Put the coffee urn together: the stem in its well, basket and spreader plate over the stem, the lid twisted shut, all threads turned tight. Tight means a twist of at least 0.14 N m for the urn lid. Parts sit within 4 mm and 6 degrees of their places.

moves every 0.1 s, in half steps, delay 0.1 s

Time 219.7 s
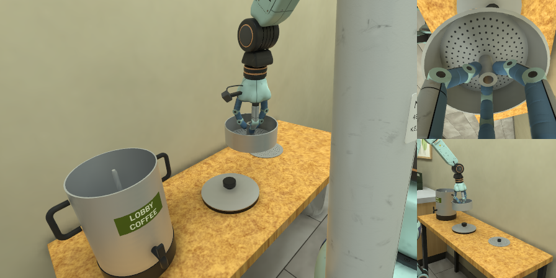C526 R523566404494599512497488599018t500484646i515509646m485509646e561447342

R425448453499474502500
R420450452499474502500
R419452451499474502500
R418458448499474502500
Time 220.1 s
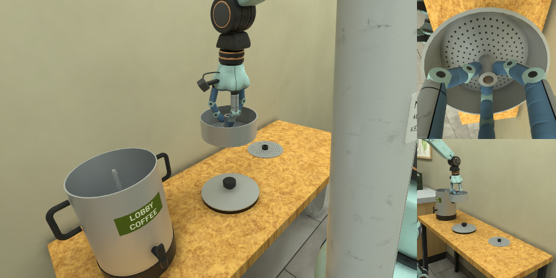C526 R506555394492599511478488597018t500484646i515509646m485509646e562445335

R417462447499474502500
R416466449499474502500t500511494i487492493
R414470448497474500500
R412478446497474500500
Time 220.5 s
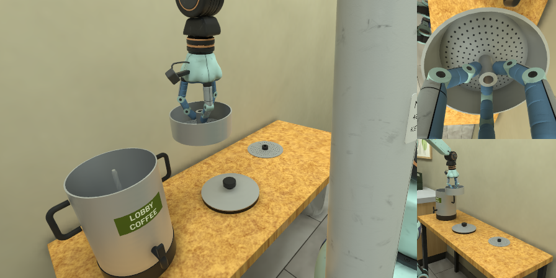C526 R488547382490599509460488591018t500484646i515509646m486509646e560445334

R412484446499474502500t500512494i485492492m515491492
R411490445499476502500t500514494i484491492m516490491
R409494444499478502500t500514493i483491491
R409498444499478502500i484491491
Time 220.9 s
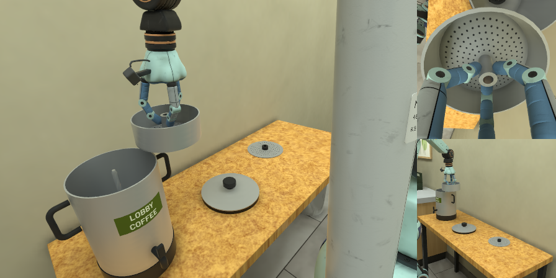C526 R469544370489599506444488582018t500484646i515509646m486509646e552447335

R412502443499478502500i485491492
R412506446498480499500
R416510449498484499500t500513494
R437520460498488499500i485492492m515491492
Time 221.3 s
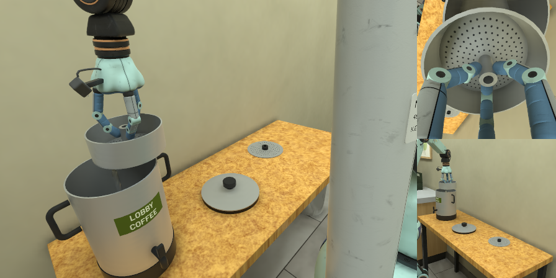C526 R449545358489599504431490572018t500484646i515509646m486509646e538451336

R461528475498492499500
R483520489499496502500
hold
Rt500511494i487492493
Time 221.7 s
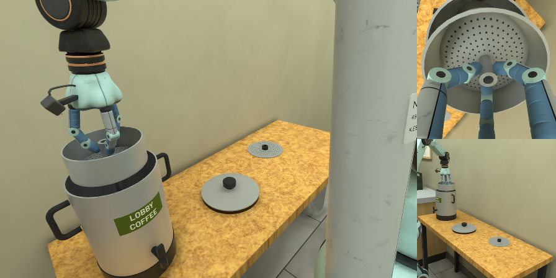C526 R442549353490599503428490569018t500484646i515510646m485509646e528456335

Rm514492492
R500500500
R500508497501500498500i486492493m515492492
R501518496501500496500t501513494i485492492m516491491
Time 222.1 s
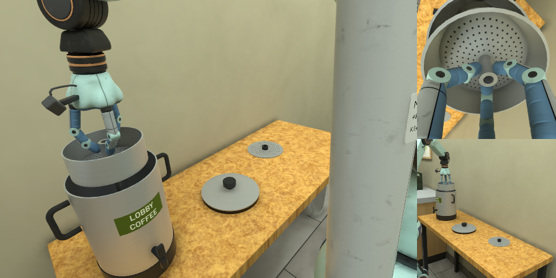C526 R442549353489599503428490569018t500484646i515509646m485509646e529456335

R501522498m516490491
R500520500i484491491
R500524500
R500530500m516491491
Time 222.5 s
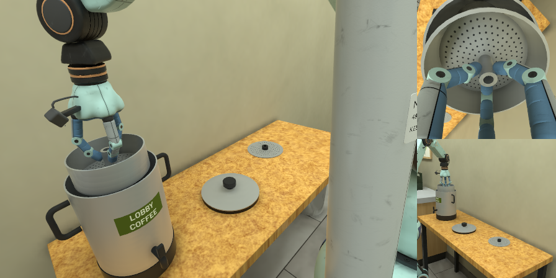C526 R442554353491600503428491569018t500484646i515509646m485509646e527457336

R500540500
R500548500i485492492
R500552500
R502552501
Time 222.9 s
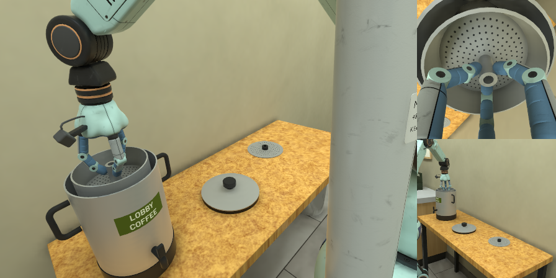C526 R442564353491600503428491569018t500484646i515509646m486509646e523459336

R500546500
R500536500
R500520500
hold
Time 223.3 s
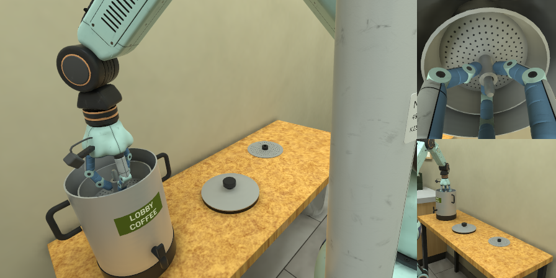C526 R442573353491600503428492568018t500484646i515510646m486509646e519462338

hold
hold
R500498500500502500500t501509496i489494495m512493494
R500494500500504500500t500503498i496498498m504498498
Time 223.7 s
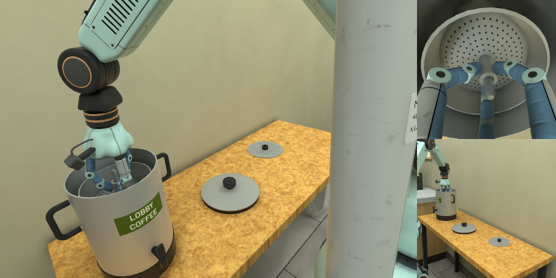C526 R442573353491600503428491569018t500484646i515510646m486509646e519462338

R500472500500504500500t500499500i501501500m499501500
R502446501t500497500i503502500m497502500
R506420505t500495500i504502500m496502500
R513410513502500504500t500482500i515508500m485508500
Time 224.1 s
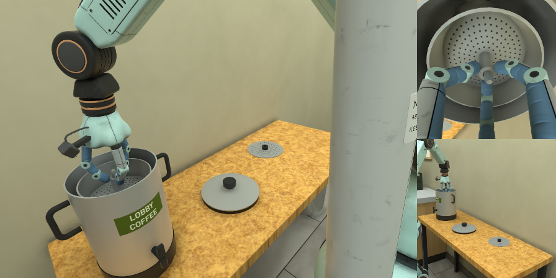C526 R442565353491600503429491570023t500482646i517511646m483511646e521461337

R537428537504502514500t500474500i522512500m478512500
R560456563508506522500i518510500
R572476577513508526500
R575492579517508526500
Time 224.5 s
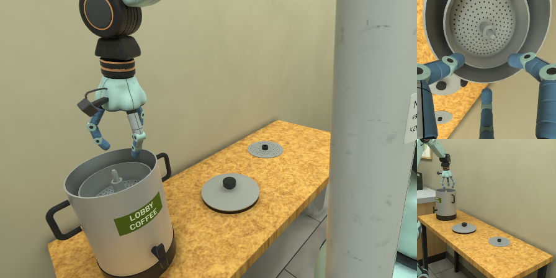C526 R451552363479597509433479571069t500457646i537522647m464521647e537452336

R575502577519508525500
R576508578518510522500
R573514578516510515500
R572520580513510506500
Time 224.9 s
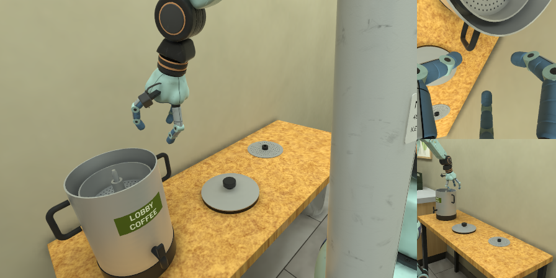C526 R467552380463590522443459571074t500455646i539523646m461523646e554446335

R569526580508512499500
R566528578507512495500
R566532578508512493500
R566536578508510493500
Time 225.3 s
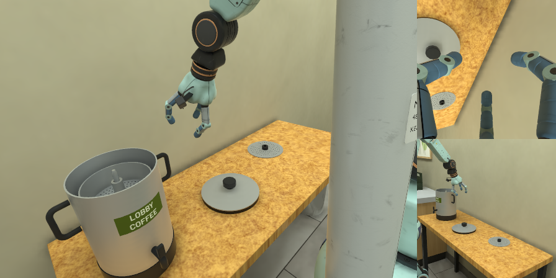C526 R483558398465589531449454573074t500455646i539523646m461523646e557446336

R566540578505510494500
R566542578505510494500
R565542576505510494500
R566544575506508492500
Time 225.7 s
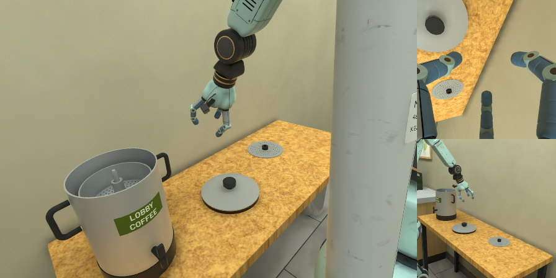C526 R497566414471588537452453575074t500455646i539523646m461523646e555448343

R565548576506508492500
R565548576505508494500
R565548576505508494500
R565546576505506494500
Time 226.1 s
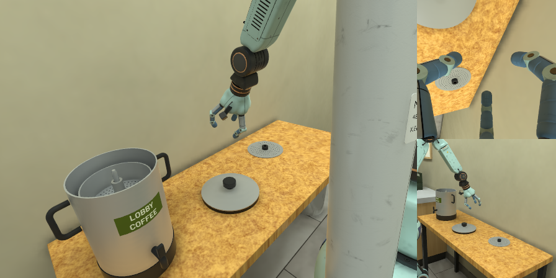C526 R511577430478588542455453576074t500455646i539523646m461523646e553453355

R565546576499504492500
R563544575491504488500
R565546576484504488500
R562546577478502485500
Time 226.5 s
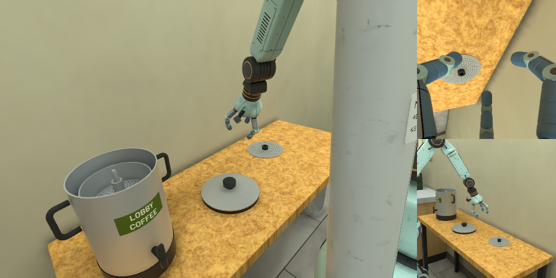C526 R525587446485591539454459579074t500455646i539523646m461523646e553461368

R562548577476502486500
R560548575474502487500
R559550574473500489500
R559554574472502491500
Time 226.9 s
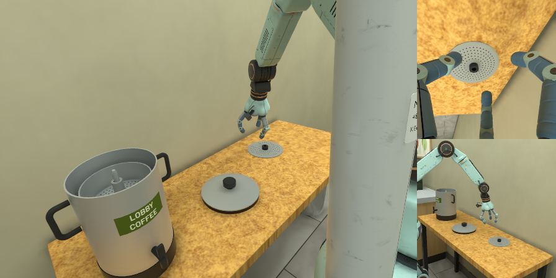C526 R540598463495598520452480585074t500455646i539523646m461523646e555474385

R557558573472504493500
R554560568477504494500
R540558549487504497500
R522552530496504499500
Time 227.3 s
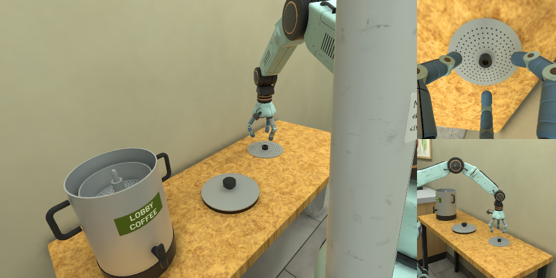C526 R552611477500600500454500589074t500455646i539523646m461523646e560498401

R509530512
hold
R499500502
hold
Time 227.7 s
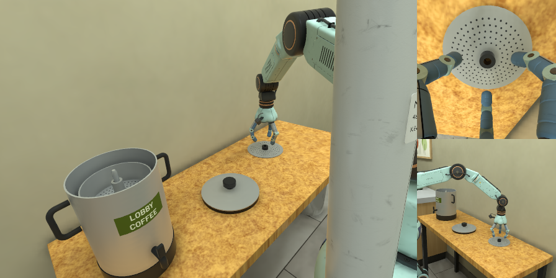C526 R554617479500600500455500589074t500455646i539523646m461523646e561508405

R500502500t500505500i496497500m504497500
R499516502t500512500i490494500m510494500
R498532503t500512500i490494500m510494500
R498542503t500512500i490494500m510494500
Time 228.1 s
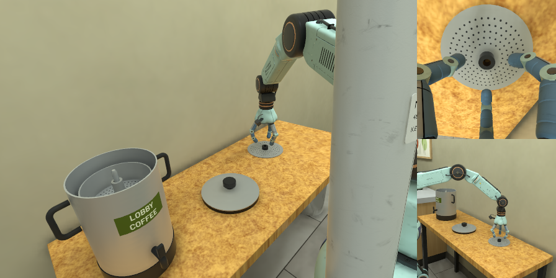C526 R554619479500600500455500589061t500463646i533519647m466520647e561509406

R499540502501500498500t500512500i490494500m510494500
R500528500t500512500i490494500m510494500
R499512502t500510500i490494500m510494500
R500504500t500505500i495497500m505497500
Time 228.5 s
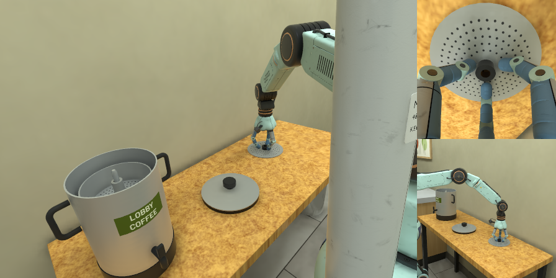C526 R554626480501600500455500589033t500477647i522513647m478513647e561515407

R500502500t500503500i495497500m505497500
Rt500502499i497498498m503498498
Rt500506497i492495496m508496496
Rt500509496i489494494m510494494
Rm510494495
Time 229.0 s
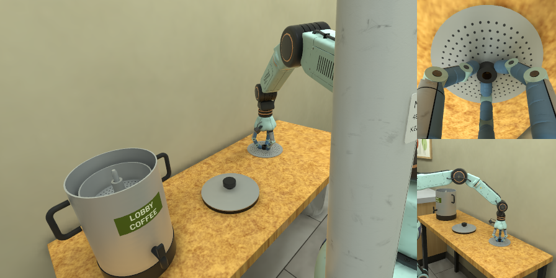C526 R553627480501600500455500589024t500481646i518510646m483510646e561515407

R498496499t500509496i488493494m511494495
R493476492t500509496
R485450483500496500500
R470434464500492500500
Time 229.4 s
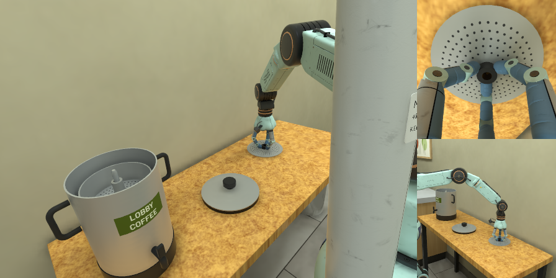C526 R553625479501600500455500589022t500482646i517510646m483510646e560513407

R454428446500490500500t500510496i487492494m512493494
R444428438500488500500t500511495i485491492m514492493
R444434435497488500500t500513494i484490491m516491491
R441436433497486500500i483490491m516490491
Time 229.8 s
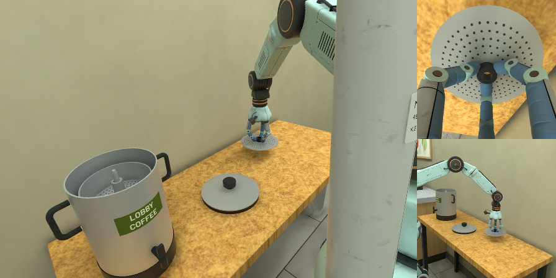C526 R544610469501600501448499586022t500482646i517510646m483510646e556495399

R439436429498486499500
R439438429498486499500m515491492
R439440432499484502500
R441442433499484502500i484491491
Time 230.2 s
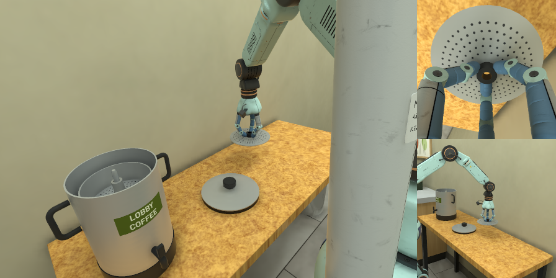C526 R531596454501600501440500580021t500482646i517509646m483509645e550479387

R439440432497482500500
R439440432497482500500
R439442432500482500500
R440442430500482500500
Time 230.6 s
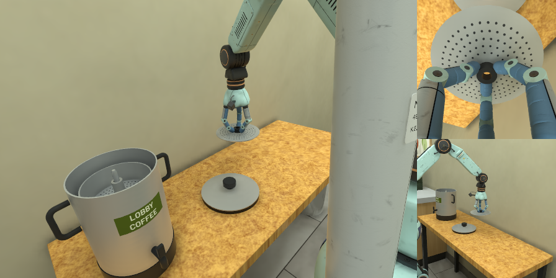C526 R517583439500600501430500571022t500482646i517510646m483509645e547468375

R439444429497480500500
R436444429497480500500
R436448429499480502500
R436450426500478500500
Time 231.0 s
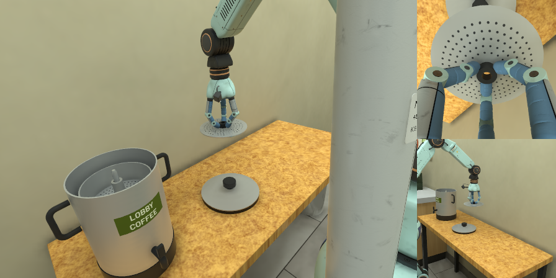C526 R504570423501600501420500560022t500482646i517510646m483509645e545460363

R436452426498476499500
R436456426497478500500i485491492m514492493
R433460424499476502500
R433466424499476502500
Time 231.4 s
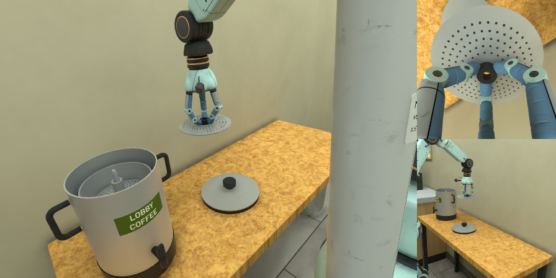C526 R489560407501600501411500546022t500482646i517510646m483509645e543455353

R432470421497476500500
R429474421499476502500
R428480420499474502500
R429488419500474500500
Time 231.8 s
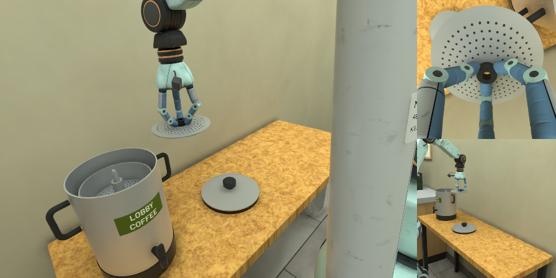C526 R474553390500600501404500529022t500482646i517510646m483509646e540453346

R428494420500476500500
R429498419497478500500
R429500419497476500500
R428504420499476502500
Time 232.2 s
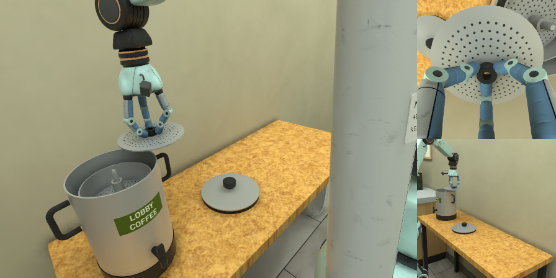C526 R458551372501600501401500510022t500482646i517510646m483509646e533455342

R433510424499480502500
R446520439499484502500
R465528460499490502500
R482522481499494502500
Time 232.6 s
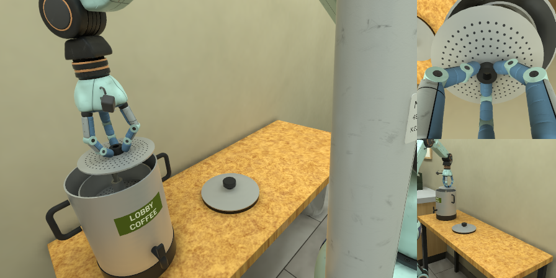C526 R444553356500600501400500495022t500482646i517510646m483509646e523460338

hold
hold
hold
R501508498
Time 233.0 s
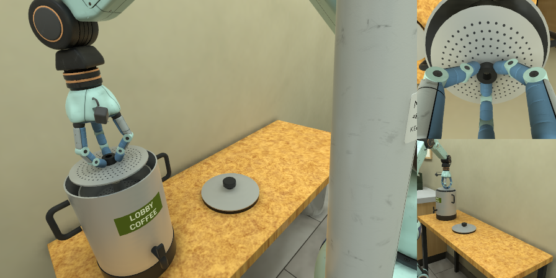C526 R441556353500600500400500492022t500482646i517510646m483509646e521461337

R502518497501500498500
R502522497
R501522498
R500522500
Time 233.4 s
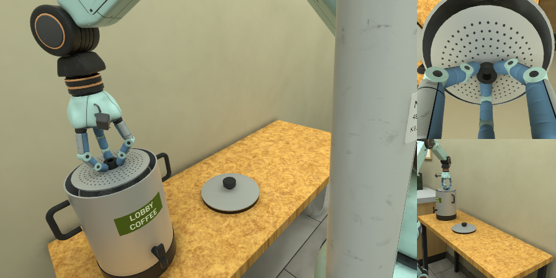C526 R442559353500600501400500492022t500482646i517510646m483509646e520462337

R500524500
R500526500
R500528500
R502518501
